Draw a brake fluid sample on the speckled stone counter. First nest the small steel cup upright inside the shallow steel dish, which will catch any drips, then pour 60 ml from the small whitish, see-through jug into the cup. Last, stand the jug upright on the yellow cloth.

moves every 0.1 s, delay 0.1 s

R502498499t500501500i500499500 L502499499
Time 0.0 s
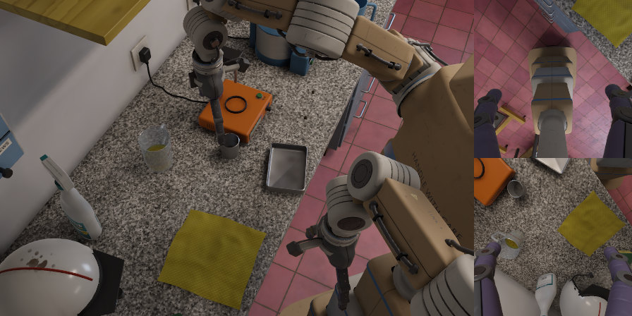C554 R485700426500600500530500405126t500426646i500574647e534616399 L541712340500600500469500595126t500575646i500426647e563627292

R502502502500499500500t500512500i500488500
R503508508501498499500
R504517515502496497500t500511499i500489499
R505525522502494496500t500507499i500490499
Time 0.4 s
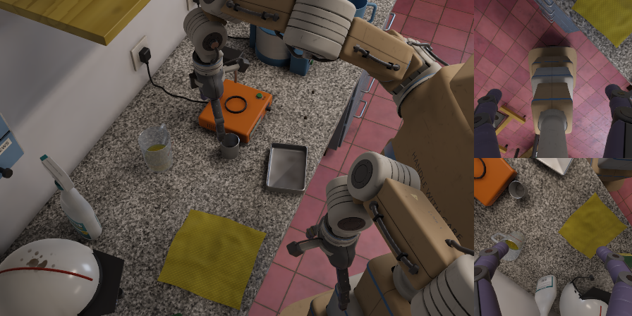C554 R486704429502600501533500406107t500438646i500561647e531619400 L541712340500600500469500595126t500575646i500426647e563627292

R505532527503492495500t500506500i500490500
R506537532504490494500t500505500i500495500
R506538533504490494500t500506500i500496500
R507540534504490494500t500499501i500493501
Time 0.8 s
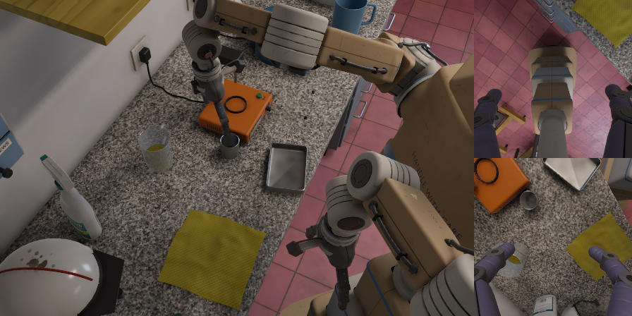C554 R488720442510599506545501411091t500445646i500553647e522630405 L541712340500600500469500595126t500575646i500426647e563627292

R507539534504490494500t500507501i500479499
R507540534504490494500t500500501i500496500
R506540530503492495500t500511499i500490499
R506542525503493496500t500499499i500512500
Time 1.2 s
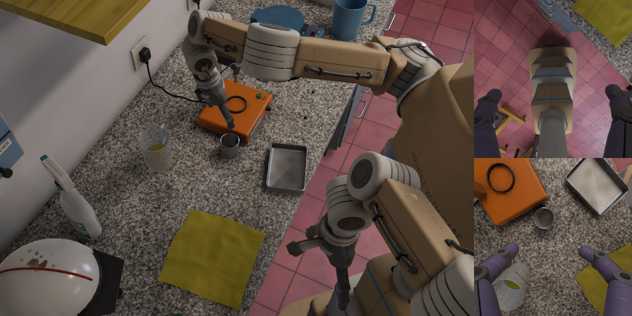C554 R490737457518598513557500418076t500449647i500542647e514644412 L541712340500600500469500595126t500575646i500426647e563627292

R506543518502495497500i500510500
R506543511502497499500
R506541506
R506538503
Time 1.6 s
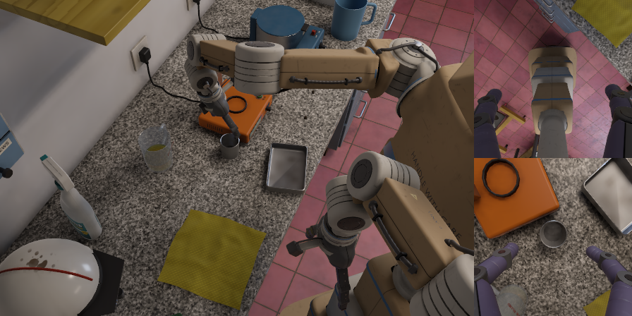C554 R492756463521597516561500421087t500448646i500551647e511659417 L541712340500600500469500595126t500575646i500426647e563627292

R505531502
R504521501
R503511500
R502503499
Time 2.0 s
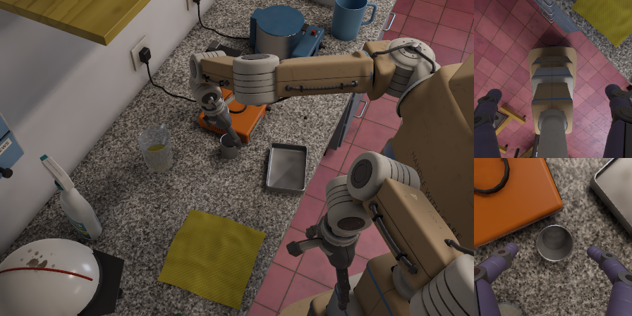C554 R493766464520597516561500421087t500448646i500551647e511666419 L541712340500600500469500595126t500575646i500426647e563627292

hold
hold
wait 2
R502497499
R503496498
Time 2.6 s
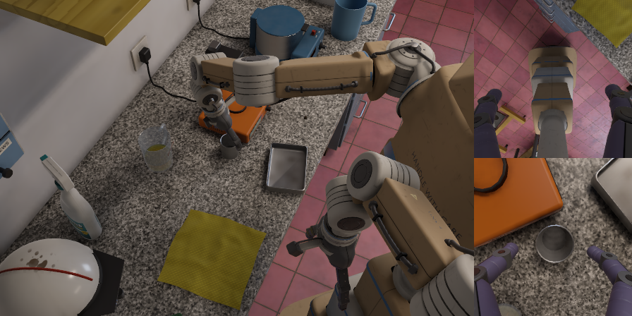C554 R493766464520597516561501421087t500448646i500551647e511666418 L541712340500600500469500595126t500575646i500426647e563627292

hold
hold
hold
R503503500t500508500i500495500
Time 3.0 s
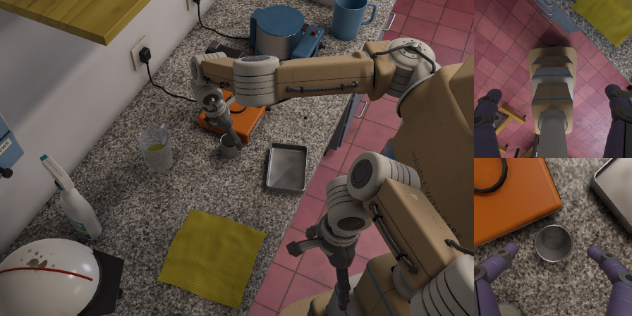C554 R493766463520597516561501421087t500448646i500552647e511666418 L541712340500600500469500595126t500575646i500426647e563627292

R503509500
R503514501i500495500
R504517501499500499500t500501500i500495500
R504515500i500496500
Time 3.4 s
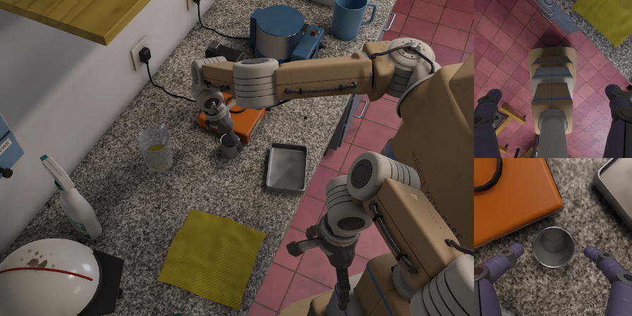C554 R494772464521597516561500421074t500455646i500546647e511670420 L541712340500600500469500595126t500575646i500426647e563627292

R504510500
Rt500502500
R502500499i500494500
Rt500499500i500499500
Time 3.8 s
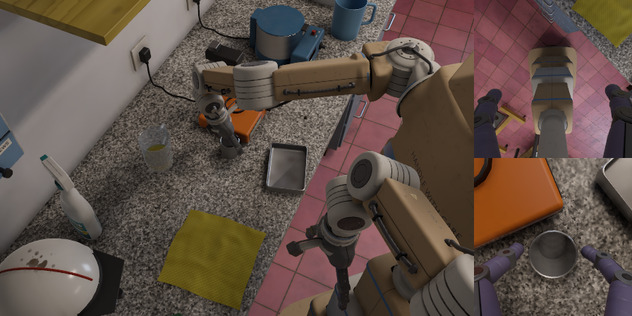C554 R494775464521597515561499421070t500456646i500543647e511673421 L541712340500600500469500595126t500575646i500426647e563627292

Rt500501500
Rt500505500i500495500
Rt500505500i500495500
Rt500505500i500495500
Rt500505500i500495500
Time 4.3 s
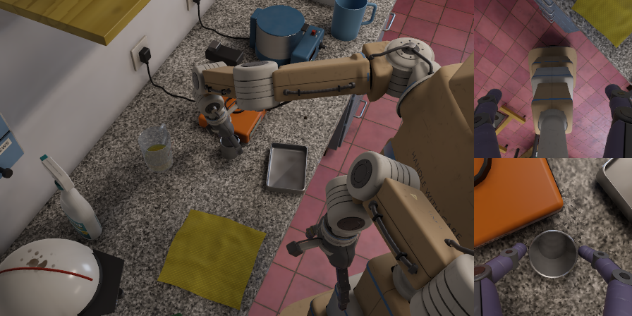C554 R494775464521597515561499421061t500460646i500538647e511673421 L541712340500600500469500595126t500575646i500426647e563627292

Rt500505500i500495500
Rt500505500i500495500
Rt500505500i500495500
Rt500502499i500497499
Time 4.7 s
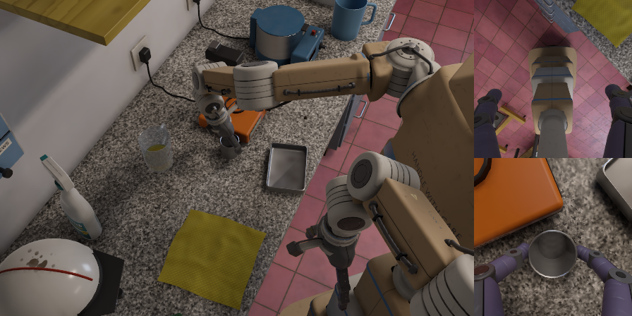C554 R494775464521597515561499421052t500465646i500534647e511673421 L541712340500600500469500595126t500575646i500426647e563627292

Rt500506499i500490498
Rt500510498i500484496
Rt500512498i500483496
Rt500512497i500483496
Rt500512497i500483496
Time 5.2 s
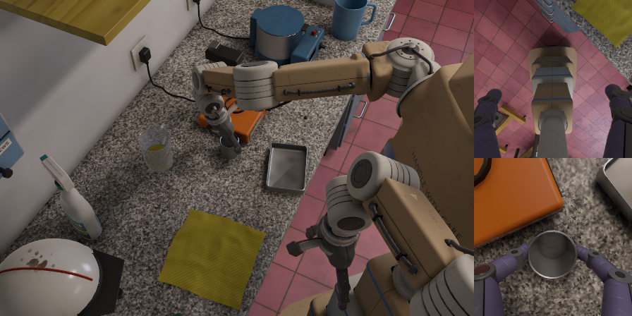C554 R494775464521597515561499421049t500466646i500532646e511673421 L541712340500600500469500595126t500575646i500426647e563627292

hold
hold
R502490499
R503481499
R508472497500501500500
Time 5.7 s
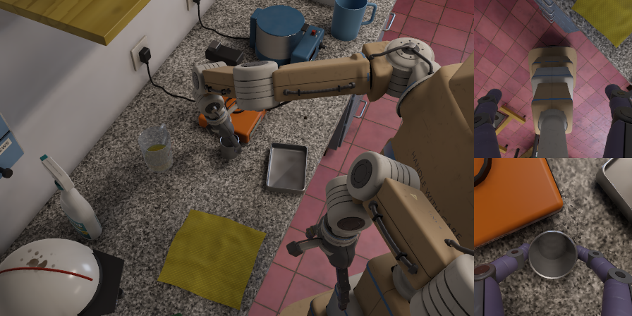C554 R494773464521597515561499421049t500466646i500532646e511670420 L541712340500600500469500595126t500575646i500426647e563627292

R517469493500504500500
R531475488500508500500
R542486483500511500500
R549494480500513499500
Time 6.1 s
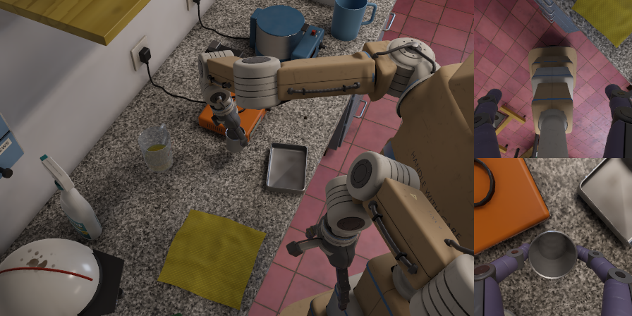C554 R503763461521597513555500416049t500466646i500532646e512662411 L541712340500600500469500595126t500575646i500426647e563627292

R551497480500514499500e503493480
R550497480500514499500e504494485
R548498481500513499500
R544500483500511499500
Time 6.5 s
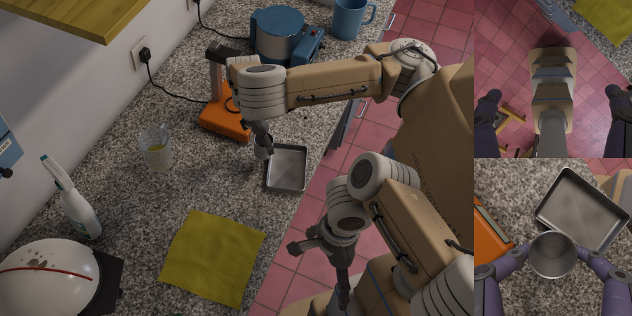C554 R523762452524597509537500407049t500466646i500532646e514660403 L541712340500600500469500595126t500575646i500426647e563627292

R536504486500509500500
R523508491500506500500
R511510496
R504506498500501499500
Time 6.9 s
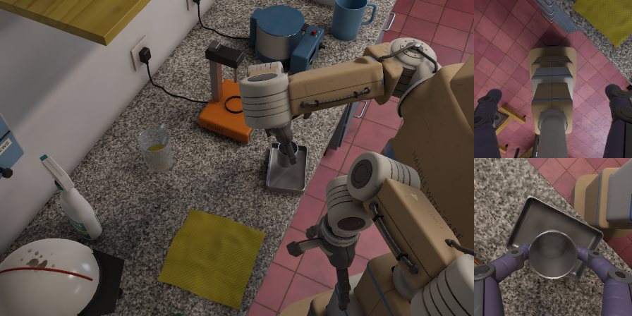C554 R536765448525597507527500404049t500466646i500532646e514663401 L541712340500600500469500595126t500575646i500426647e563627292

R502502499
hold
hold
R500504499
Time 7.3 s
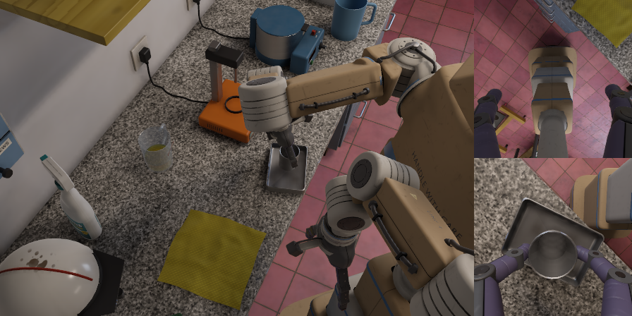C554 R536766448525596507526500404049t500466646i500532646e514664401 L541712340500600500469500595126t500575646i500426647e563627292

R500510499
R500513499
R500512499
R501510499
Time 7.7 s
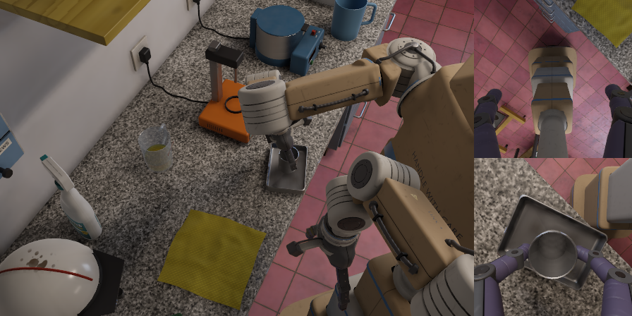C554 R535771447526596506526500404049t500466646i500532646e514669402 L541712340500600500469500595126t500575646i500426647e563627292

R502507499
R501503500e501507499
R501500500
hold
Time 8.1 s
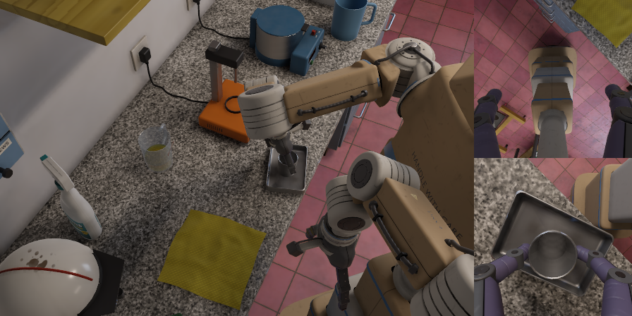C554 R535774448526596507526500404049t500467646i500532646e514671401 L541712340500600500469500595126t500575646i500426647e563627292

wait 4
R501499499
hold
hold
Rt500506499i500491499
Rt500501500i500500501
Rt500498500i500502500
Rt500496500i500504500
Rt500489500i500510499
R502499500t500478500i500522500
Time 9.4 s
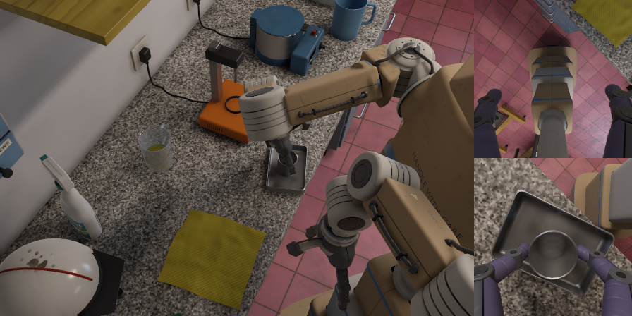C554 R535774447525597507526500404056t500463646i500536647e515671401 L541712340500600500469500595126t500575646i500426647e563627292

Rt500475500i500527500
hold
Rt500490500
hold
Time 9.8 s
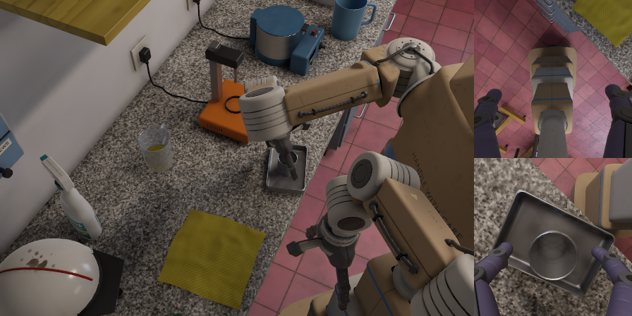C554 R535774448525597507526500404108t500437646i500562647e514672401 L541712340500600500469500595126t500575646i500426647e563627292

hold
hold
Rt500501500
hold
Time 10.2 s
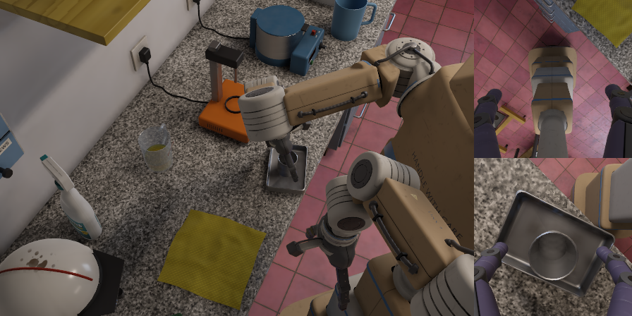C554 R535774448525597507526500404112t500436646i500564647e514672401 L541712340500600500469500595126t500575646i500426647e563627292

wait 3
Re497491507
Re495485513
R500492499
R500484499e501492495
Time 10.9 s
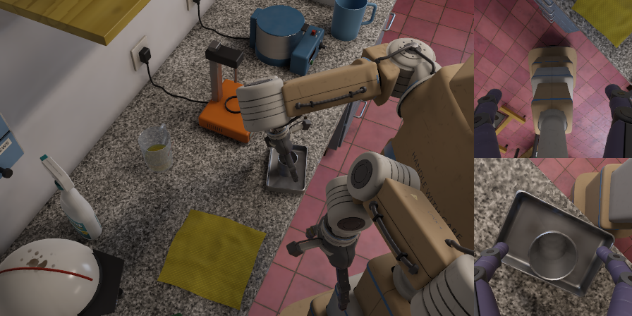C554 R535774447525597506526499404112t500436646i500564647e513667405 L541712340500600500469500595126t500575646i500426647e563628292

R497472499500501501500e503489488
R494463498500502502500e503479487
R485464497501505506500e503470491
R475472497503509510500
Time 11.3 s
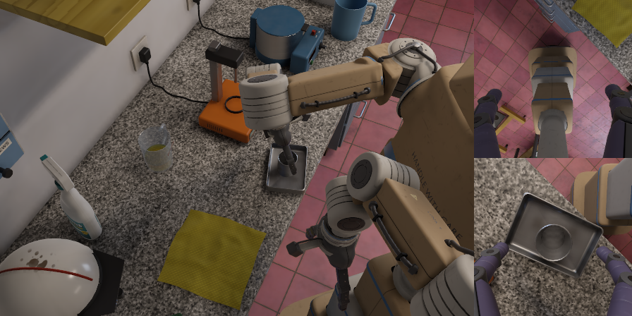C554 R532761447521597506523501403112t500436646i500564647e515659400 L541712340500600500469500595126t500575646i500426647e563627292

R468483498503511513500
R467491497503512514500
R468494497504512514500
R468495496504512514500
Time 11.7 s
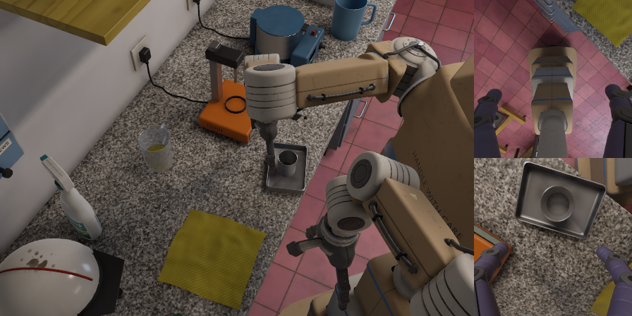C554 R517756446504600509505509401112t500436646i500564647e516653397 L541712340500600500469500595126t500575646i500426647e563627292

R468495496503512515500
R468495496503512515500
R467495496504512515500
R467495496504512514500e507497487
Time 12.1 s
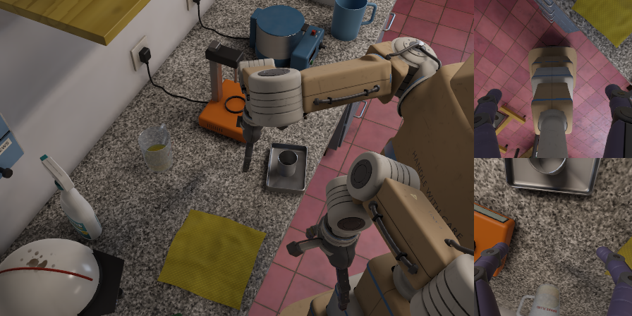C554 R503755445486598515486513402112t500436646i500564647e519652392 L541712340500600500469500595126t500575646i500426647e563627292

R468495496504512514500e507498488
R469494497504512514500
R469494496504511515500
R468495496504511515500e507509485
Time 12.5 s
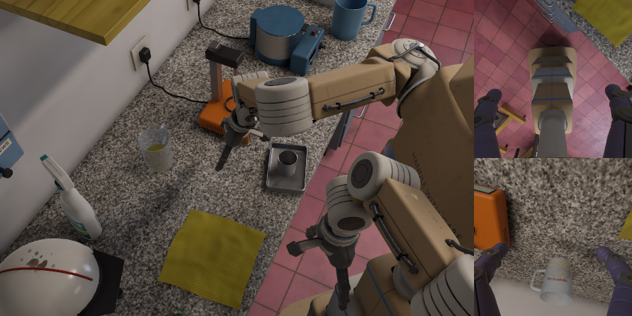C554 R489753443470593523467513407112t500436646i500564647e522652386 L541712340500600500469500595126t500575646i500426647e563627292

R467496496504512515500e505503491
R467496496503513514500e502499497
R468496496503512514500e501498499
R468495496504512515500e499502501
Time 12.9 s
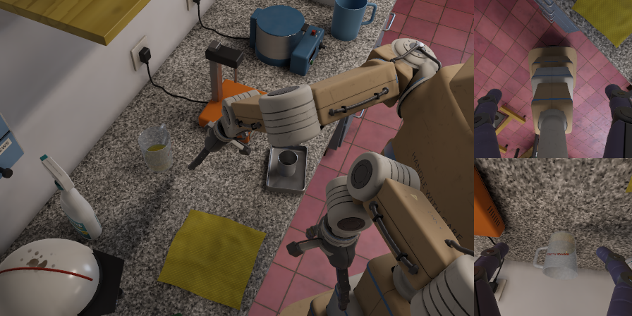C554 R474752442457584533449508414112t500436646i500564647e523652384 L541712340500600500469500595126t500575646i500426647e563627293

R466497498504512515500e498512500
R463499501504512514500
R463505508503510511500
R467511515502506508500
